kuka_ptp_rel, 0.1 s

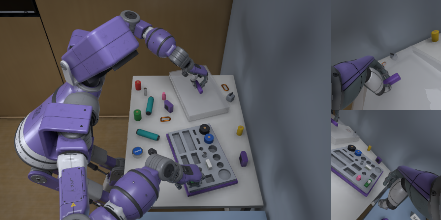R joints 112 84 -86 135 64 -57 39, 431 -247 164, 0 0 -100, 94 33 0, 43, tips 15 18 124, 24 76 125, 6 76 126, -10 40 66. L joints 103 72 -89 114 43 -63 72, 525 325 91, 1 0 -100, -96 -29 0, 12, tips 15 -33 124, 23 -60 125, 7 -60 125, -10 -42 56. Torso joints 380. Base. Camera 350 -761 1141, 1 66 -75, 100 -1 0

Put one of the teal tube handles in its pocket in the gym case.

R: PTP_REL {A1 -1.09, A2 -3.18, A3 0.03, A4 0.87, A5 -1.45, A6 -0.02, A7 0.52}
R: GRIP(43.1)
L: PTP_REL {A1 -0.39, A2 -0.46, A3 0.08, A4 0.05, A5 -0.56, A6 -1.21, A7 1.79}
L: GRIP(0.0)
